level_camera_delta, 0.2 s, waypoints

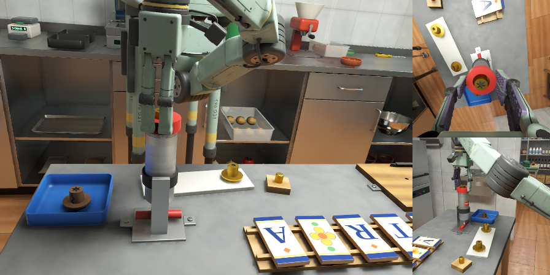R -53 176 469, 0 100 0, -9 0 -100, 57. Camera 386, 4 41 91, 100 -9 0

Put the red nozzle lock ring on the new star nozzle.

R500501500500545500489
